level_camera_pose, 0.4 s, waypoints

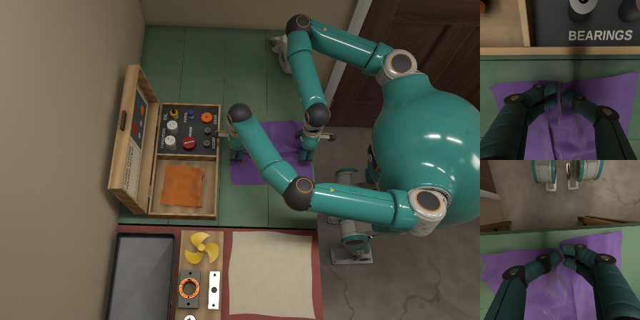R 271 1352 688, -1 100 -2, -2 -2 -100, 1, tips 0 -8 141, 12 9 143, -12 12 144. L 43 1351 683, -1 100 -2, 7 2 100, 7, tips 0 13 144, 12 -11 145, -12 -12 145. Base. Camera 2126, 4 90 44, 100 -4 0
R568838422499600498498498400001t500500500i500500500m500500500 L511838421499600498507502600007t500500500i500500500m500500500 B500500500

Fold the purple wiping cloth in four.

R568839422499600498498498400030t500483504i500515503m500512503 L510839421500600498507502600012t500502501i500497501m500499501
